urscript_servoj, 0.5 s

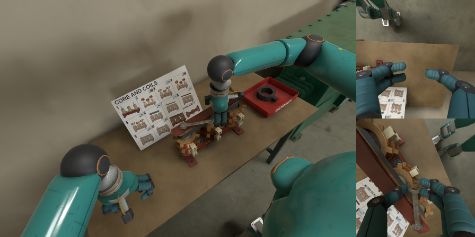R joints 106 35 -65 95 93 -99 -71, 448 8 243, 2 -1 -100, -89 45 -3, 22, tips 0 -24 146, 12 16 145, -12 14 145. L joints 105 111 -77 123 110 -92 -54, 343 389 283, -2 2 -100, 1 100 1, 34, tips 0 26 129, 12 -25 131, -12 -25 130. Torso joints 452. Base. Camera 150 275 755, 60 -22 -77, -51 -84 -16
servoj([1.8454, 0.6078, -1.1408, 1.6509, 1.6293, -1.7271, -1.2308]) # right
rq_move(210) # right
set_thumb([0.000, -0.024, 0.146]) # right
set_index([0.012, 0.016, 0.145]) # right
set_middle([-0.012, 0.014, 0.145]) # right
servoj([1.8374, 1.9313, -1.3491, 2.1534, 1.9284, -1.6078, -0.9374]) # left
rq_move(185) # left
set_thumb([0.000, 0.026, 0.129]) # left
set_index([0.012, -0.025, 0.131]) # left
set_middle([-0.012, -0.025, 0.130]) # left
set_torso([0.452])
set_base([0.000, 0.000, 0.0000])

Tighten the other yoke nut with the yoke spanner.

servoj([1.8808, 0.5107, -1.1442, 1.7032, 1.6508, -1.7170, -0.6859]) # right
rq_move(239) # right
set_thumb([0.000, 0.010, 0.130]) # right
set_index([0.012, -0.008, 0.134]) # right
set_middle([-0.012, -0.010, 0.131]) # right
servoj([1.8353, 1.9357, -1.3510, 2.1526, 1.9279, -1.6050, -0.9436]) # left
set_thumb([0.000, 0.027, 0.130]) # left
set_index([0.012, -0.026, 0.131]) # left
